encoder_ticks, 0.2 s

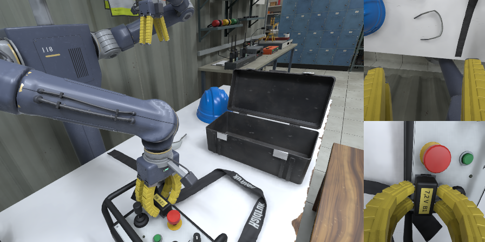R joints 95 15 -121 70 -103 84 -143, 694 -137 119, -2 -13 -99, -16 -98 13, 31. L joints 119 56 -80 131 -102 130 -137, 356 267 472, 0 0 -100, 17 -99 0, 110. Camera 965 -349 536, -56 69 -46, 80 60 -8
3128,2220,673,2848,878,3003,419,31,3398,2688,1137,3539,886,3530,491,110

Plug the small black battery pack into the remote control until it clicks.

3122,2215,670,2841,879,3002,415,0,3397,2687,1136,3537,885,3530,490,110
